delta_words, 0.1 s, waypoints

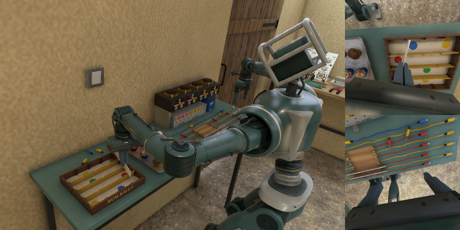R 444 553 1365, 1 100 0, 67 -1 74, 110. L -129 640 822, 1 100 0, -85 1 -52, 2. Base. Camera 731, 4 45 89, 100 -10 0

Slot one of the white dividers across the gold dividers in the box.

R near 1 tipaway 0 L left 86 down 11 near 89 ccw 16 close 2 B500500500
